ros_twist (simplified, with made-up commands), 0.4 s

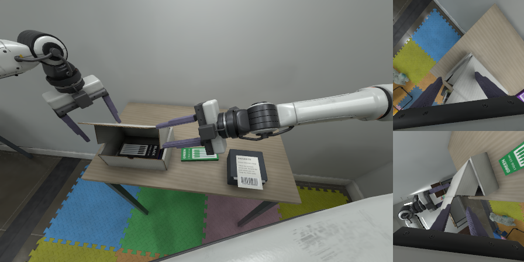R 425 5 209, 34 86 -39, -61 -11 -79, 48. L 555 214 156, 0 0 -100, 55 -83 0, 102. Base. Head -14 50. Camera 145 -19 547, 62 -16 -77, -24 -97 0

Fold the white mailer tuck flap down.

right_twist: {linear: {x: 0.011, y: 0.023, z: 0.039}, angular: {x: 0.94, y: 0.19, z: -0.04}}
right_gripper: {position: 0.048}
left_twist: {linear: {x: 0.000, y: 0.000, z: 0.000}, angular: {x: 0.00, y: 0.00, z: 0.00}}
left_gripper: {position: 0.102}
cmd_vel: {linear: {x: 0.000, y: 0.000}, angular: {z: 0.000}}
head: {pan: 0.00, tilt: 0.00}
